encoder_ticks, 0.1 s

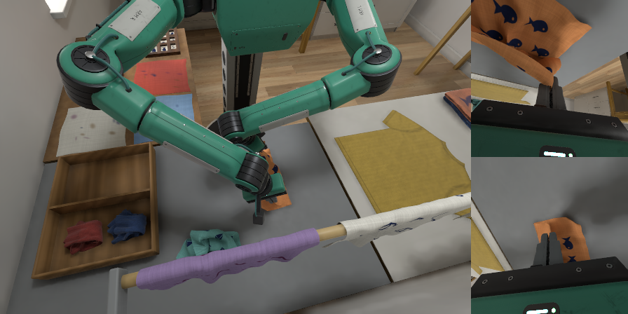R joints 92 33 -116 93 -76 43 -123, 620 -97 81, 5 41 -91, -11 -90 -41, 2. L joints 84 -10 -112 83 -81 103 -162, 421 -67 81, -16 58 -80, -97 -25 1, 2. Torso joints 652. Base. Camera 826 -283 719, -50 15 -85, 24 97 3
3090,2429,725,3101,1184,2535,652,2,3008,1929,775,2988,1124,3224,208,2,652,0,0,2048

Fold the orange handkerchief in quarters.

3060,2455,736,3098,1191,2514,611,0,2986,1889,755,2929,1126,3246,190,0,652,0,0,2048
